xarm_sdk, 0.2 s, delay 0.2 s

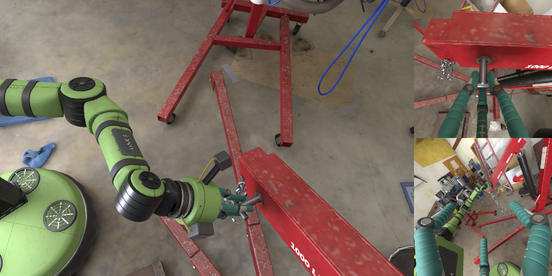R 451 -115 1169, 22 97 -7, 97 -23 -9, 102. L 625 582 964, 46 67 -58, 67 16 73, 20. Camera 668 401 1550, -32 34 -88, 65 76 7
right.set_servo_cartesian([451.2, -114.6, 1169.4, -127.7, -83.2, 24.6])
right.set_gripper_position(850)
left.set_servo_cartesian([624.9, 581.8, 963.7, 128.4, -21.9, 128.9])
left.set_gripper_position(167)

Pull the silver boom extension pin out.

right.set_servo_cartesian([449.2, -117.5, 1169.9, -126.9, -83.3, 23.8])
left.set_servo_cartesian([609.8, 527.3, 965.7, 128.7, -21.8, 128.8])
left.set_gripper_position(1)
